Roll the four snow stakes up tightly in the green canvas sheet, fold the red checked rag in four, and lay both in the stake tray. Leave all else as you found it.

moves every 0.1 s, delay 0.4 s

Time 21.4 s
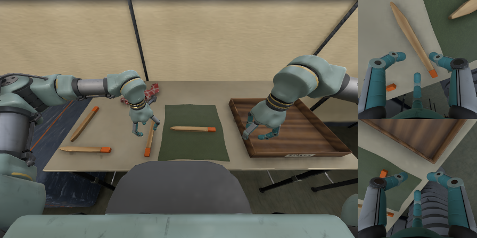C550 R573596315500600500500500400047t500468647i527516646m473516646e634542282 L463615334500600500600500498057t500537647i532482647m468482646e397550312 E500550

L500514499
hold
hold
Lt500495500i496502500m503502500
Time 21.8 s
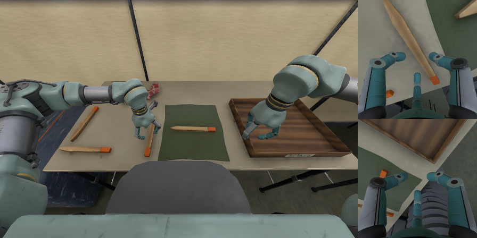C550 R573596315500600500500500400047t500468647i527516646m473516646e634542282 L464623334500600500600500498057t500537647i532482647m468482646e397555312 E500550

Lt500488500i490506500m510506500
Lt500488500i490506500m510506500
Lt500492500i490506500m510506500
Lt500494500i495503500m504503500
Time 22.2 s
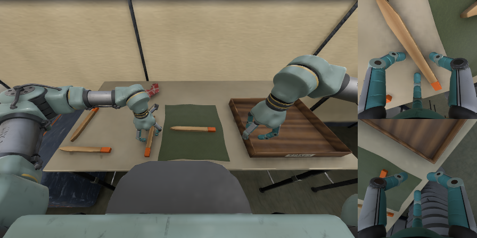C550 R573596315500600500500500400047t500468647i527516646m473516646e634542282 L464627334500600500600500498057t500537647i532482647m468482647e398557312 E500550

Lt500499500i498501500
Lt500495498i497503498m504502498
Lt500493497i494505497m506504497
hold
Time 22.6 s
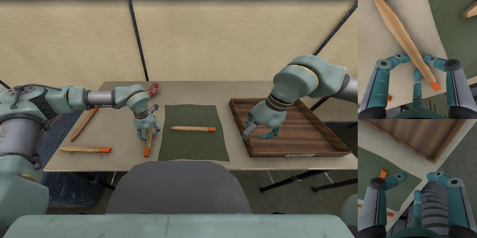C550 R573596315500600500500500400047t500468647i527516646m473516646e634542282 L464627334500600500600500498033t500525647i521488647m479488647e398557312 E500550

Lt500493497m505505498
Lm503505498
Lm502505499
Li498505498
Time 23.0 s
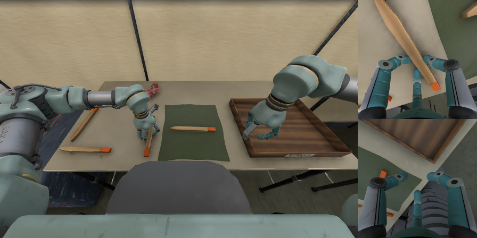C550 R573596315500600500500500400047t500468647i527516646m473516646e634542282 L464627334500600500600500498029t500523647i519488646m481488646e398557312 E500550

hold
hold
hold
Lt500493498i496504498m504504498
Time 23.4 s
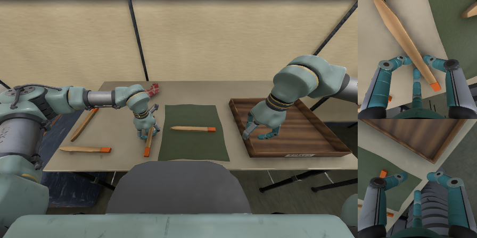C550 R573596315500600500500500400047t500468647i527516646m473516646e634542282 L464627334500600500600500498027t500523647i517488646m483488645e398557312 E500550

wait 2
L499494499
L500488499
L502479499501498500500
L506473499501495499500
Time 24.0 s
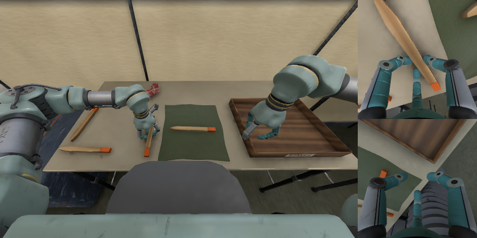C550 R573596315500600500500500400047t500468647i527516646m473516646e634542282 L464627334500600500600500498026t500523647i516489645m483488645e398557312 E500550

L515475498503487497500
L523480498505480495500
L531487497506473493500
L535492497507469492500
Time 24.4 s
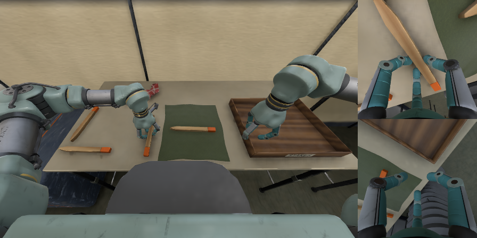C550 R573596315500600500500500400047t500468647i527516646m473516646e634542282 L464625334500600500600500499026t500523647i516489645m484488645e397556312 E500550

L538495497508466491500i498505499m502505499
L539496496508465491500
L540496496509465491500
L540497496508465491500e534519514
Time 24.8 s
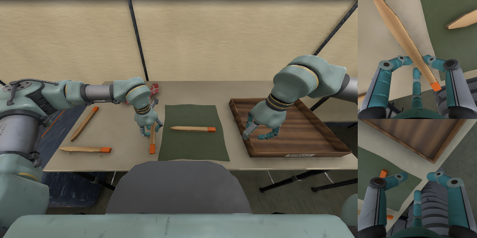C550 R573596315500600500500500400047t500468647i527516646m473516646e634542282 L471618334504600506598495518026t500523647i516489645m484488645e401555314 E500550

L540496497508465491500e537519514
L540497497508465491500e541518514
L540496497509465491500e544506515
L541496496509465491500e547494516
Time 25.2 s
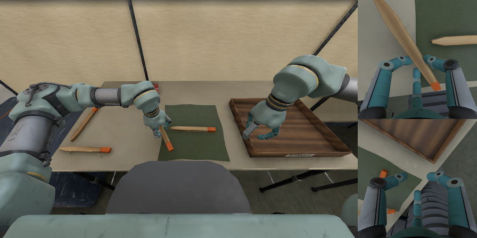C550 R573596315500600500500500400047t500468647i527516646m473516646e634542282 L481617333508599515587486546026t500524647i516489646m484489646e406559317 E500550

L541497496509465491500e550486516
L541496496508465491500e555481514
L540497497508465491500e556477512
L540498497508466491500e558477509
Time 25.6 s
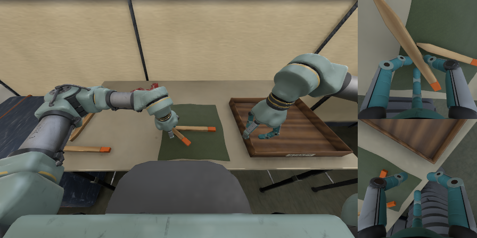C550 R573596315500600500500500400047t500468647i527516646m473516646e634542282 L493616333510596526564474572026t500524647i516489646m484489646e417563321 E500550

L539505497507471492500e559482505
L538511497506477494500t500492497i499505499m501505499e557486502
L532515497504485496500e546491500
L524516498e535491499
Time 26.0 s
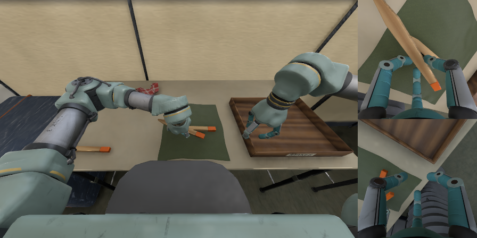C550 R573595315500600500500500400047t500468647i527516646m473516646e634542282 L505615332506593537533463587026t500524647i516489646m484489646e433557326 E500550

L514511499
L507506499t500493497i497504498m503504498
hold
hold
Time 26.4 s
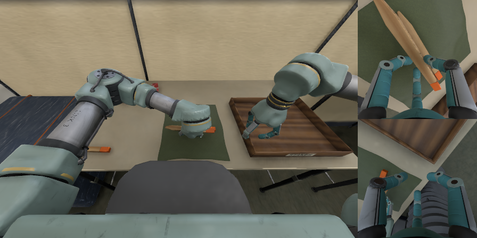C550 R572595315500600500500500400047t500468647i527516646m473516646e634542282 L517618332501589545505455589026t500523647i516489646m484489646e452552327 E500550

L499499499
hold
hold
hold
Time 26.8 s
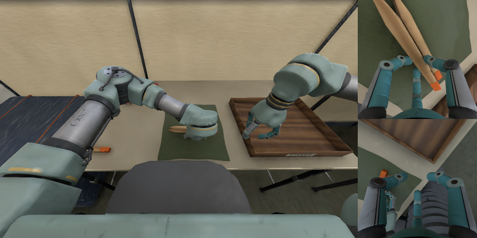C550 R572595315500600500500500400047t500468647i527516646m473516646e634542282 L520621332501589545503455589026t500523647i516489645m484489646e455551327 E500550

hold
L498499499
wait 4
L499502499
L499506499e501502500
L500511499e502503500
L500512499e504499500
L500510499e504497500
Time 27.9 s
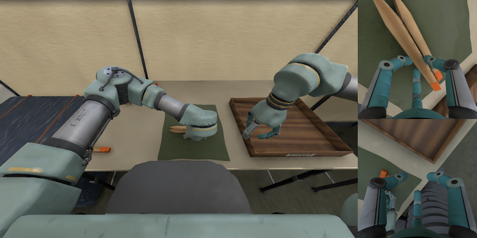C550 R572595315500600500500500400047t500468647i527516646m473516646e634542282 L520621332501589545503455589025t500523647i516489645m484489645e455551327 E500550

L499507499t500495498i498504499m501503499e505497499
Lt500498500i499501500m500501500e502497500
Lt500501500i501500500m499500500
Lt500502500i502499500m498499500
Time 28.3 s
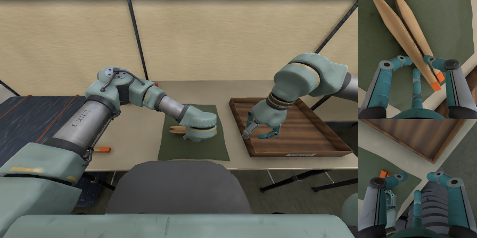C550 R572595315500600500500500400047t500468647i527516646m473516646e634542282 L520624332501589545503455589025t500523647i516489645m484489645e456551327 E500550

Lt500503500i503498500m497498500
Lt500504500i504498500m496498500
Lt500511499i512494500m488494500
Li513495501m488495501
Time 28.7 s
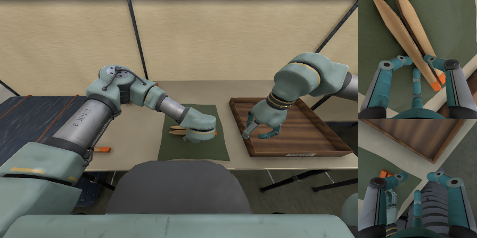C550 R572595315500600500500500400047t500468647i527516646m473516646e634542282 L520625332501589545503455589028t500525647i516488646m483488646e456550327 E500550

Lm490496501
Li507497501m493497501
Li506497501m494497501
Li506497501m494497501
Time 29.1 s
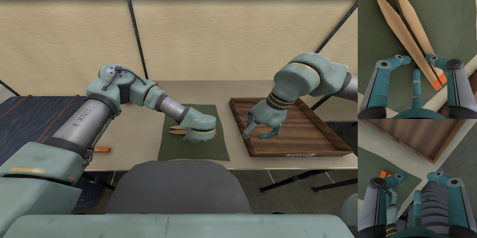C550 R572595315500600500500500400047t500468647i527516646m473516646e634542282 L520625332501589545503455589039t500531647i521485646m478485646e457550327 E500550

Lm494497501
Li505497501m495497501
Lm496497501
Li504497501m496496501
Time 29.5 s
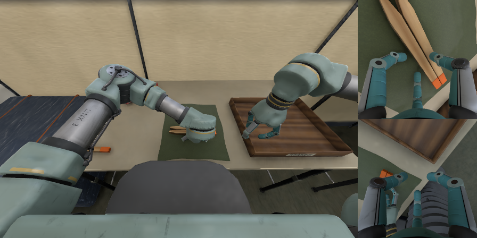C550 R572595315500600500500500400047t500468647i527516646m473516646e634542282 L520625332501589545503455589055t500537646i530483646m470483646e457550327 E500550

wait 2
L499496498i503497501
L498490497m497496501
L495480495i503497501
L489471494i499500500m501500500
L476469492i498501499m503502499
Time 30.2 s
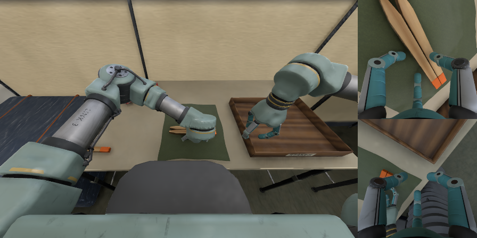C550 R572595315500600500500500400047t500468647i527516646m473516646e634542282 L520625332501589545503455589059t500537646i533482646m467482646e456550327 E500550

L462471491i497502499
L444477490498500500500m502502500
L429482489496500500500
L417488488493500500500
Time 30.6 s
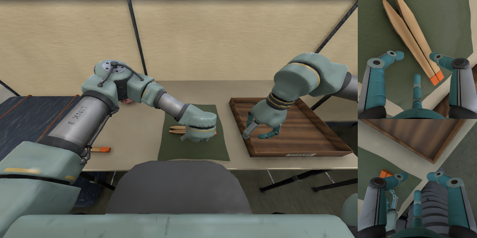C550 R572595315500600500500500400047t500468647i527516646m473516646e634542282 L518619331501589545503455589062t500537646i534480647m466480647e454545327 E500550

L410492487490500500500
L406494486488500501500
L405495486487500501500
L407496486488500501500e396497449
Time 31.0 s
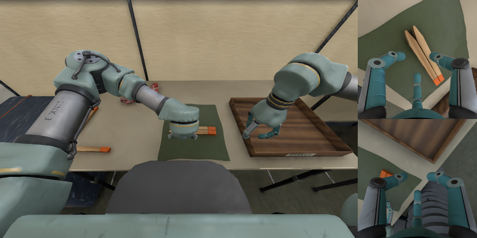C550 R572595315500600500500500400047t500468647i527516646m473516646e634542282 L500613328501590543503457590059t500537646i532481646m468481647e436540326 E500550

L409497486488499501500e403497441
L409497486488499500500e410497431
L408497486487499500500
L406496486487500500500
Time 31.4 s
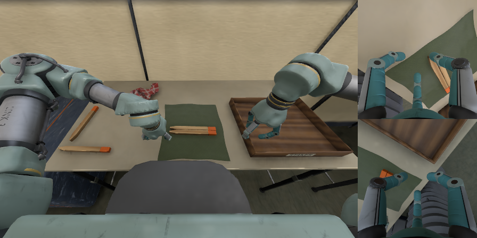C550 R573595315500600500500500400047t500468647i527516646m473516646e634542282 L476612325501594533503467594059t500537646i532481646m468481647e413539320 E500550

L405497486487500500500
L404497486487500501500
L405497486487500501500
L410498486489500501500
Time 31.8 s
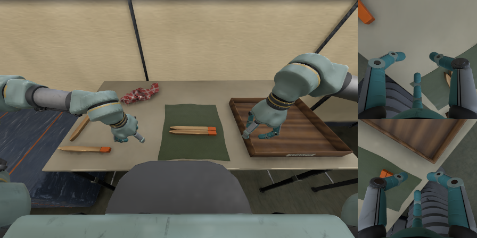C550 R573595315500600500500500400047t500468647i527516646m473516646e634542282 L449611321500598521503479598058t500537646i532481646m468481647e384539301 E500550

L417500487490500500500
L425504487
L434506489496501500500
L447507491498501501500
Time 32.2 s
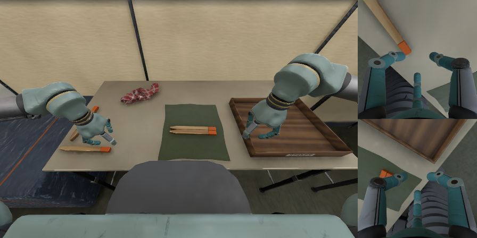C550 R573595315500600500500500400047t500468647i527516646m473516646e635542282 L421611317500600507503493600058t500537646i532481646m468481647e366541275 E500550

L461506493
L477503496
L488501497
hold
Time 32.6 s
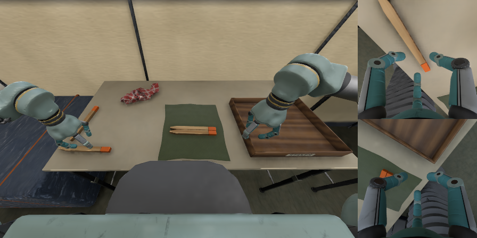C550 R573595315500600500500500400047t500468647i527516646m473516646e635542282 L399612314501600500503500600058t500537646i532481646m468481647e359545257 E500550

L499499499
hold
hold
hold
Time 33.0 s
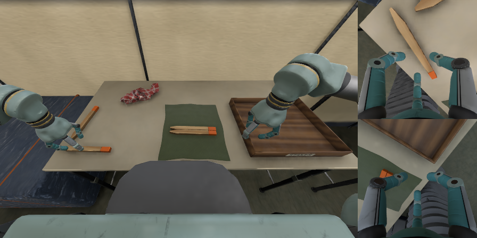C550 R573595315500600500500500400047t500468647i527516646m473516646e635542282 L391614312500600500503500600058t500537646i532481646m468481647e357548251 E500550

hold
L502498499
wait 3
L501499499
hold
hold
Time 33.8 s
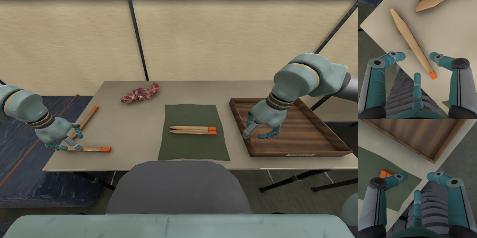C550 R573595315500600500500500400047t500468647i527516646m473516646e635542282 L391613312500600500503500600058t500537646i532481646m468481647e357548251 E500550

L501507499
L501516499
L501526499
L501531499
L500529499
L500523498
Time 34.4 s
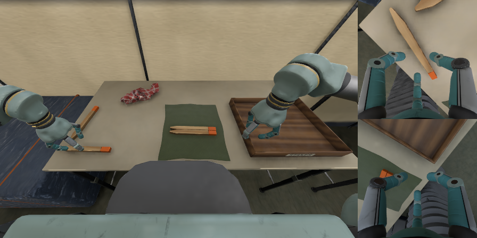C550 R573595315500600500500500400047t500468647i527516646m473516646e635542282 L391615312500600500503500600058t500537646i532481646m468481647e357548251 E500550

L500514498
hold
hold
Lt500496500i497502500m504502500
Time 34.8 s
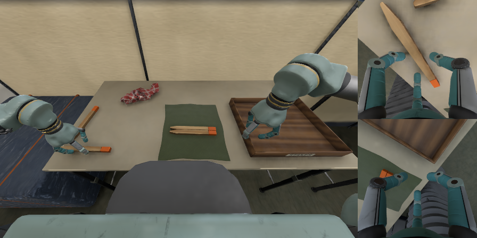C550 R573595315500600500500500400047t500468647i527516646m473516646e635542282 L391624312500600500503500600058t500537646i532481646m468481647e358549253 E500550

Lt500489500i490506500m511506500
Lt500489500i490506500m511506500
L501499499t500489500i490506500m510506500
Lt500498499i497502499m503502498
